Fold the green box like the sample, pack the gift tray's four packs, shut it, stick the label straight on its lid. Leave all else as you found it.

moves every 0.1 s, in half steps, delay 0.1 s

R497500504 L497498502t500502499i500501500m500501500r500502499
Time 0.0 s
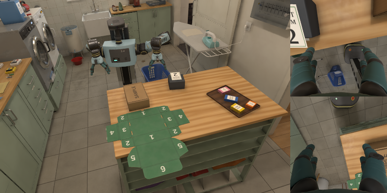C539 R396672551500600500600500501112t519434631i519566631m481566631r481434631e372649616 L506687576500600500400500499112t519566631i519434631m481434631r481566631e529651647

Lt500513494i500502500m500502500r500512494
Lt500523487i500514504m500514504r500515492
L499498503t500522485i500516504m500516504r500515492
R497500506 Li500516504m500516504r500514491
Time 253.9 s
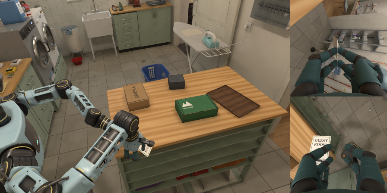C539 R475668363505599513464514408028t519477631i519522631m481522631r481478631e423628299 L468673387586538466535407486000t519503631i519492631m481492631r481503631e366646461

B500478517
B500481515
B500484512
B500487510
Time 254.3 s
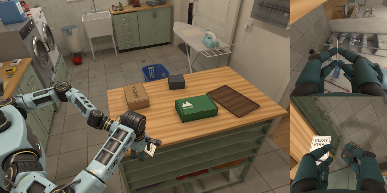C539 R480668363505599513468514406028t519477631i519522631m481522631r481478631e432628296 L472673386588538470536407488000t519503631i519492631m481492631r481503631e367646456

B500490508
B500493505
B500496502
B500498501
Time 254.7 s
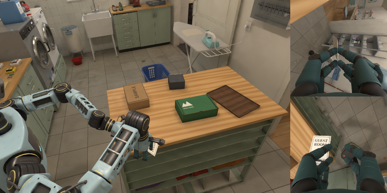C539 R483668363504599513470514406028t519477631i519522631m481522631r481478631e437628295 L474673386588538472536407489000t519503631i519492631m481492631r481503631e368646453

B500497502
B500495504
B501491507
B501487509
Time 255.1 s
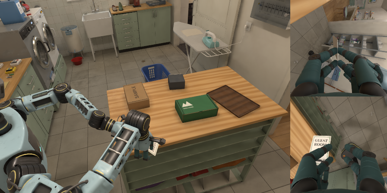C539 R483668364504599513471514405028t519478631i519522631m481522631r481478631e438628294 L475673386589538473536407489000t519503631i519492631m481492631r481503631e368646452

B501484511
B502482513
B502479515
B502475517
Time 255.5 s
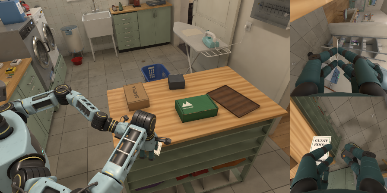C539 R490668364504599514475514404028t519477631i519522631m481522631r481478631e447628293 L480673386590538477536407491000t519503631i519492631m481492631r481503631e371646447

B503472520
B503469522
B503467523
B503464525
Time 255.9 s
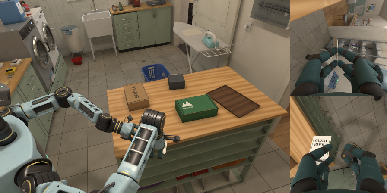C539 R499668364503599514481514403028t519477631i519522631m481522631r481478631e461628291 L487673386591538482537407493000t519503631i519492631m481492631r481503631e374646439

B504461527
B504459530
B505457531
B505454532
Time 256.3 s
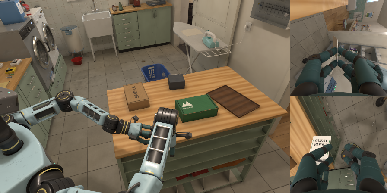C539 R510668367502599514490514401028t519477631i519522631m481522631r481478631e480628290 L497673387592538491537407496000t519503631i519492631m481492631r481503631e380646430

B505452534
B505450536
Lt500490495i500514494m500515493r500483490 B505448537
B506446538
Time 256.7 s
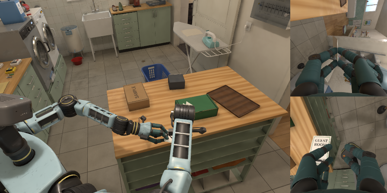C539 R523668370500599514500514401028t519478631i519522631m481522631r481478631e497628291 L508673389593538499538407500000t519503631i519492631m481492631r481503631e386646423

B506444539
B506442541
B507441542
B507440543
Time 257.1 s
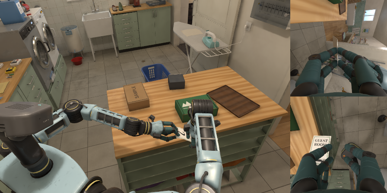C539 R541668377498599514513514402028t519477631i519522631m481522631r481478631e529628296 L523673394592538512537407505000t519503631i519491631m481492631r481503631e399646409

B507439543
B507438544
B507438544
B507437545
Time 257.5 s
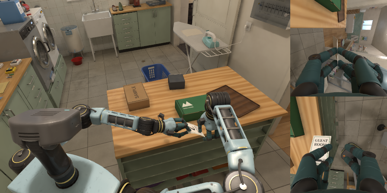C539 R555668385497599514525514404028t519477631i519522631m481522631r481478631e549628301 L535673400590538523536407510000t519503631i519491631m481492631r481503631e408646401

B508436545
B508435546
B507435546
B507436546
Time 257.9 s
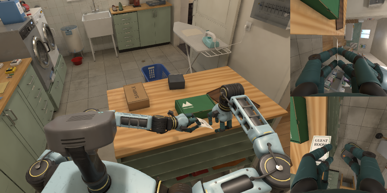C539 R570668397495599513538514409028t519477631i519522631m481522631r481478631e576628313 L549673409586538535535407515000t519503631i519491631m481492631r481503631e423646392

B507436545
B508436545
B508436545
B507437545
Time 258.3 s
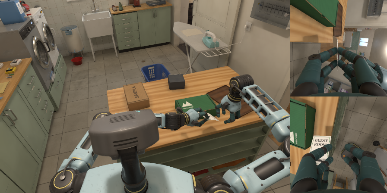C539 R583668410493599512550514415028t519477631i519522631m481522631r481478631e601628328 L560673419580538547532407519000t519503631i519491631m481492631r481503631e438646385

B507438544
B507439543
B507440543
B506441542
